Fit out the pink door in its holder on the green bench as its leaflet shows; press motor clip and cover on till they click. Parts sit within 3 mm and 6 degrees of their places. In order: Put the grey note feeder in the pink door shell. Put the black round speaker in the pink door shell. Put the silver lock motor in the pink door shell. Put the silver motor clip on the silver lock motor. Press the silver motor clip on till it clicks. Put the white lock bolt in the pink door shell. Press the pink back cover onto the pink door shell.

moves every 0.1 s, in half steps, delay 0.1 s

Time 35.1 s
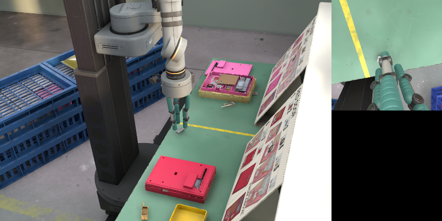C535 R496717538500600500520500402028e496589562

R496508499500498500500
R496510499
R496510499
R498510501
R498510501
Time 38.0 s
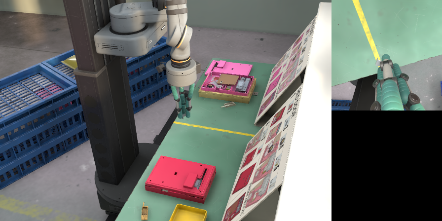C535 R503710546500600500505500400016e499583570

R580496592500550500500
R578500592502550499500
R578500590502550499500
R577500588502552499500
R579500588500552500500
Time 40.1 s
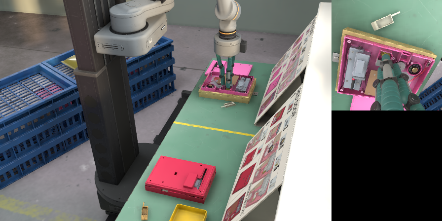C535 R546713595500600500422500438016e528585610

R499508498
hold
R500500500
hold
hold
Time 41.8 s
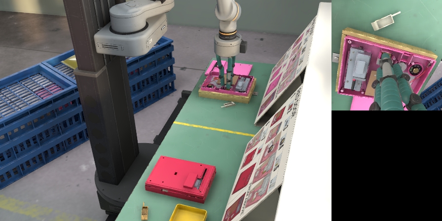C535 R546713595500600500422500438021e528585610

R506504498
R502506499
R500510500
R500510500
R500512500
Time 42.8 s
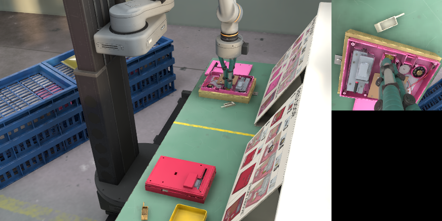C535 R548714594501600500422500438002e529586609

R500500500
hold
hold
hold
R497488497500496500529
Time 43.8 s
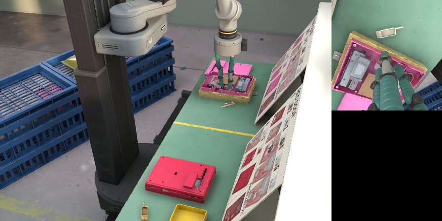C535 R545709587500600500440500420032e526582607

R473522435500438500500
R480538452500450500500
R488540472500470500500
R495532489498488501500
R499518496
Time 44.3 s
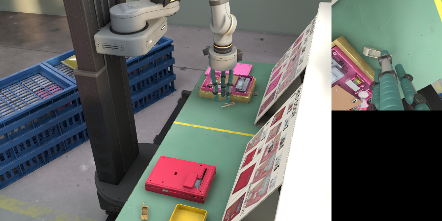C535 R539716574500600501480501402032e525587592

hold
R500500500500500500500
hold
hold
hold
R502504499
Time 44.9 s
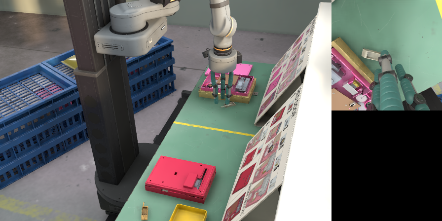C535 R539717574500600500480500402032e526588591

R504508499500498500500
R504510499
R502512499
R501512502
R501512502
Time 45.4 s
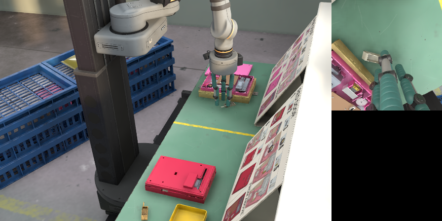C535 R539720574500600500481500402032e527590590

R500510500
R500510500
R500510500
hold
hold
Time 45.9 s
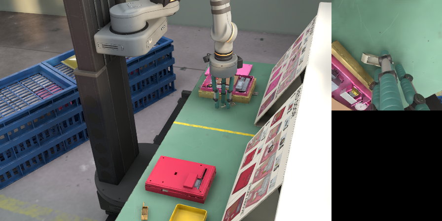C535 R539723574500600500481500402032e528593589

R500500500500500500484
R500500500
hold
hold
hold
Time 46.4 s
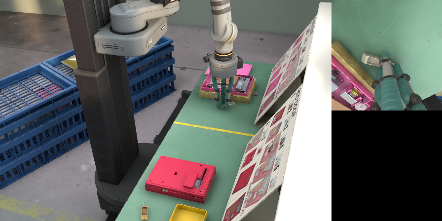C535 R540722574500600500481500402021e528593589

hold
hold
hold
R500486500500502500500
R501472502498506501500
R499456511500520500500
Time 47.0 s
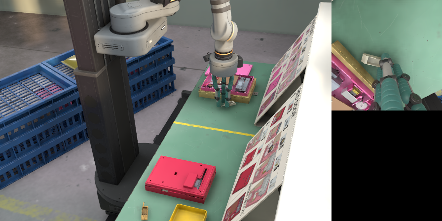C535 R540720574500600500480500402021e528592589

R499448519500538500500
R501454525500558500500
R501464533501572502500
R500476535501576502500
R500486535500578500500
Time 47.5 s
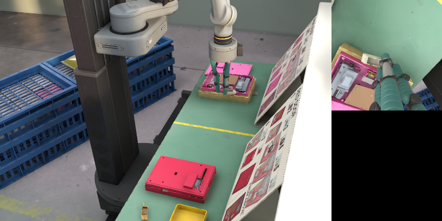C535 R540709580500600500436500423021e524582599

R500492535500578500500e490496538
R502494535500580500500
R502498535500578500500
R500500535500578500500
R500502535500580500500
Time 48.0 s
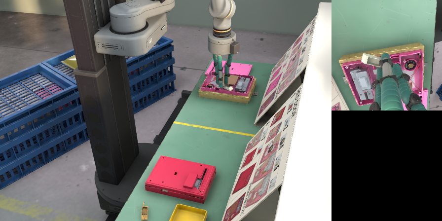C535 R540707590500600500401500485021e522581608

R500502535500580500500
R502502535500578500500
R502504535500578500500
R501508531500570500500
R499510527500560500500
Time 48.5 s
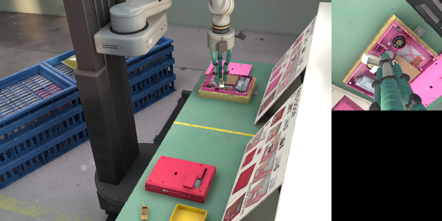C535 R540708599500600500417500555021e521581615

R499512519500542500500
R499512513500526500500
R501508504500512500500
hold
R500500500
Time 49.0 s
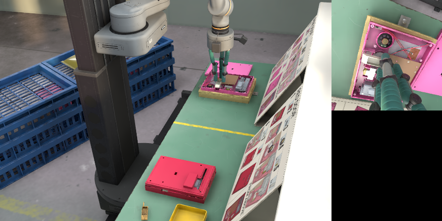C535 R540711603500600500436500577021e522582618

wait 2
R500504500
R498508501
R499510502500502500500
R499510502
R500510500
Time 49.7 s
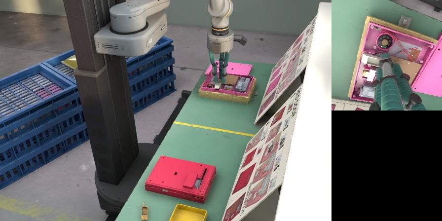C535 R540712603500600500436500577021e523583617

R501510498
hold
R500502500
hold
hold
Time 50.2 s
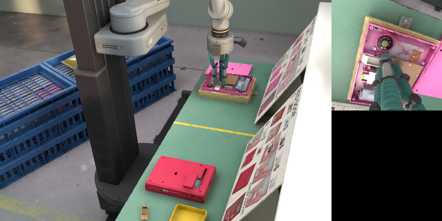C535 R540714603500600500436500577021e524585617

R500500500500500500510
R500500500500500500506
hold
hold
R500494500
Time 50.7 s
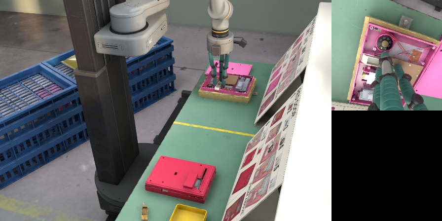C535 R540714603500600500436501577027e524585617

R501486502
R500482515501496502530
R503482532501490502500
R508486556500484500500
R510492580500476500500
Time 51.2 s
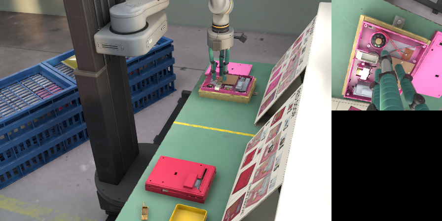C535 R541711606500600500434500575031e523582620

R510496595500472500500
R511500605502470499500
R514500606502470499500e495500578
R514500606500468500500
R511504599500470500500
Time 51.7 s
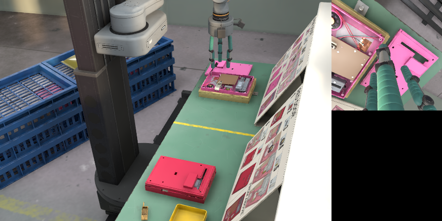C535 R544710634500600500415500553057e523581639

R509510583502476499500
R506516559502484499500
R505520534502490499500
R502516516
hold
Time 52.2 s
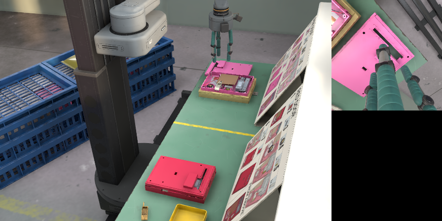C535 R546713651500600499408500538057e524584653

hold
hold
hold
R500502500
R501504502500498500500
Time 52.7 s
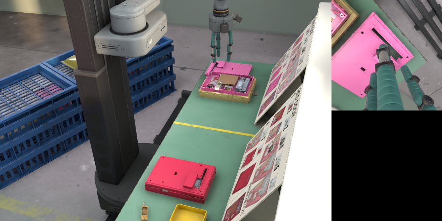C535 R546713651500600500408500538057e525585654

R499506504
R499510504
R497512505
R499510504
R501510502
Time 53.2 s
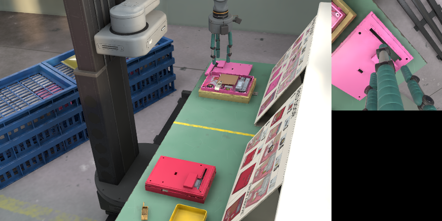C535 R546716652500600500407500537057e526586654

R501510502
R498512501
R500512500
R500510500
R500510500
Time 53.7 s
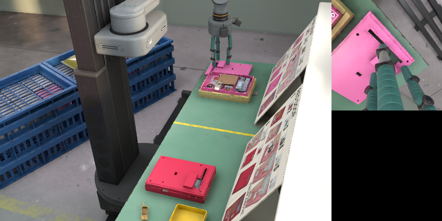C535 R546719653500600500407500537057e528589654

hold
R500502500
hold
R500500500500500500479
hold
hold
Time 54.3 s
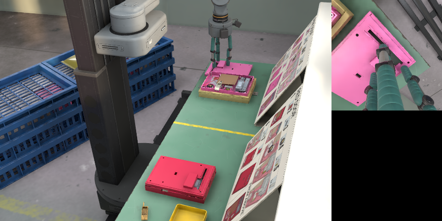C535 R546720653500600500407500537055e529590654

hold
hold
hold
hold
R500500500500500500494
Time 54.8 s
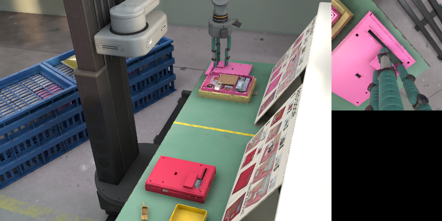C535 R546720653500600500407500537041e529590654

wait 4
R500488500
R500472500500498500500
R501456498500494500500
R502446491500488500500
R504450478500468500500
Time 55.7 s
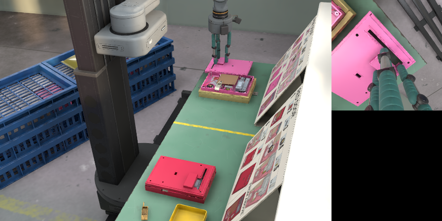C535 R546714653500600500406500535041e525585654

R507460467500448500500
R510476456501434502500
R511486451501428502500
R511492451500424500500
R509496452500422500500
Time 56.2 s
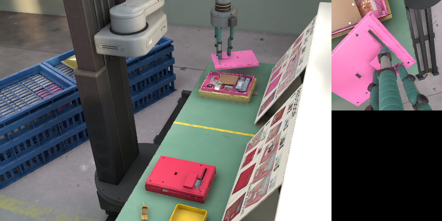C535 R548705644500600500400500494041e523578647

R509498450500422500500
R511500449500424500500
R511500451500424500500
R509500452500422500500e509502466
R509500450500422500500
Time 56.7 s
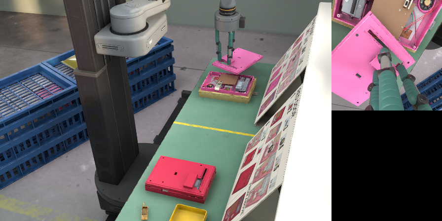C535 R550704630500600500434500425041e527577637

R509500450499424498500
R512500449499424498500
R511500451500424500500
R509500452500422500500
R511500451500422500500
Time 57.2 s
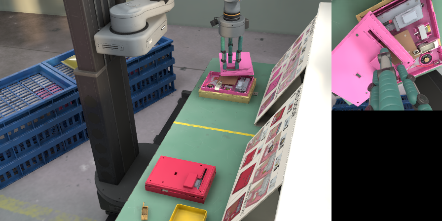C535 R553704616500600500500500400041e530577627

R511500451500424500500
R511500451500424500500
R511500449501424498500
R509500452502426499500
R508500456500432500500
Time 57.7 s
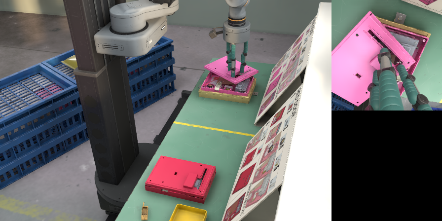C535 R556705603500600500566500425041e533578615

R507502465500442500500
R506502476499460498500
R504502484499476498500
R500500494500488500500
hold
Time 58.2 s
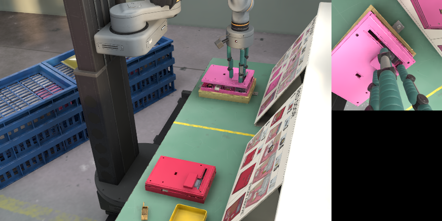C535 R557705594500600500593500463041e534578608

hold
R500500500
hold
R500504500498500501500
R500508500
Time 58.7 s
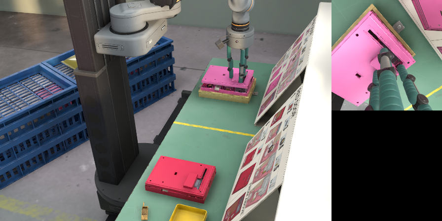C535 R557705594500600500593500464041e534578608

R500510500498500499500
R500510500
R500510500
R500510500
R500510500
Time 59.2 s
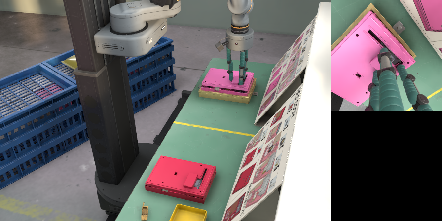C535 R557708594501600499594499465041e536580608

R500508500
R499508498
R499512498
R500514500
R500516500
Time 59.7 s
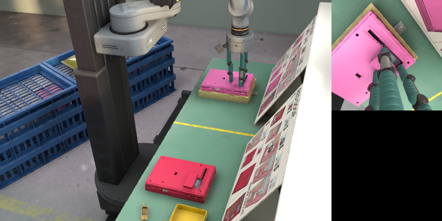C535 R557709594500600500593500464041e537581606

hold
hold
R502512501
R502508501
R503502503
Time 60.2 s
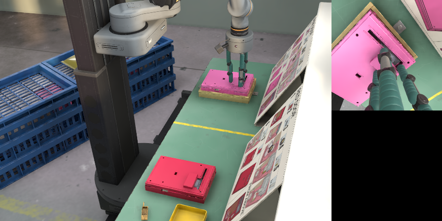C535 R557709594501600499593499464041e537582606

R503500503
R501500502498500501500
hold
hold
R500500500500500500519
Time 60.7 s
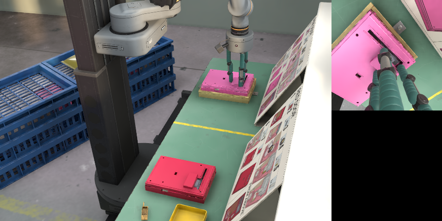C535 R557709594500600499593499464041e537581607

R500498500
R500490500
R498476501
R494454502e468472519
R489436505502500501500e455460525
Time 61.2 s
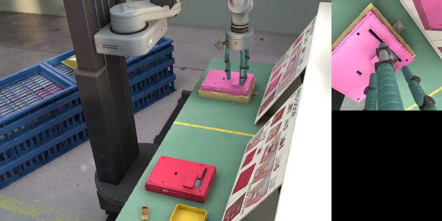C535 R557707594501600499593499464060e535579607

R480424510
R472422510
R462430513
R459442516
R466462514
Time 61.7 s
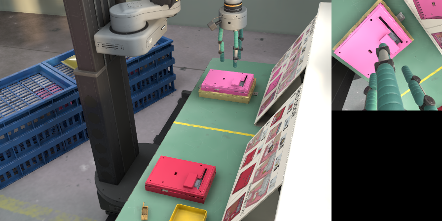C535 R550686597501600499593499464060e519567616

R477478508
R488492503
hold
hold
R500500500
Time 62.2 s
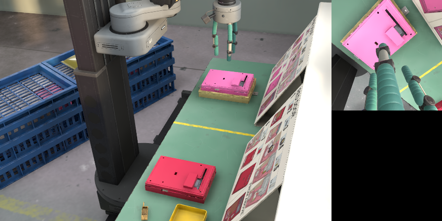C535 R545682599500600500593500464060e512564620

hold
hold
hold
hold
hold
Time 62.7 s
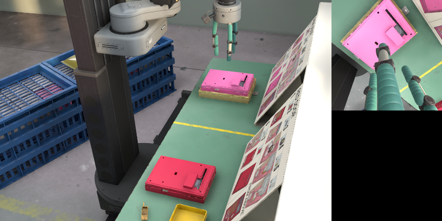C535 R545682599500600500593500464060e512564620

hold
hold
hold
hold
hold
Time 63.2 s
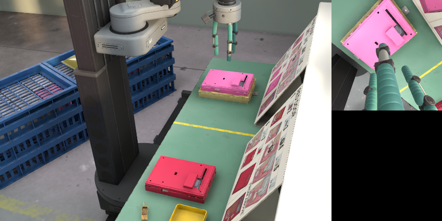C535 R545682599500600500593500464060e512564620

done
